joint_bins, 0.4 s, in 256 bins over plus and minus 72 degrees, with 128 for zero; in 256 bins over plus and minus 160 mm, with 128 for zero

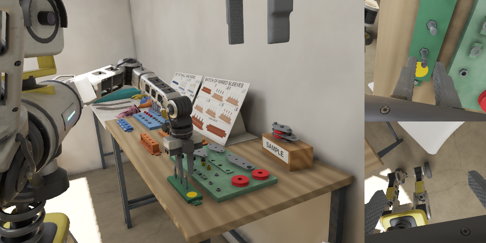R joints -22 147 49 77 -40 107 -148, 398 -243 1310, 0 0 -100, 0 -100 0, 110. L joints 104 54 -119 121 -92 71 -10, 369 216 915, 0 1 -100, 97 26 0, 24. Torso joints 432. Base. Camera 244 -584 1308, 15 95 -27, 98 -18 -9

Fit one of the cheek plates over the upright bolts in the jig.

128 128 128 128 128 128 128 255 134 141 125 118 133 132 103 147 128 128 128 128
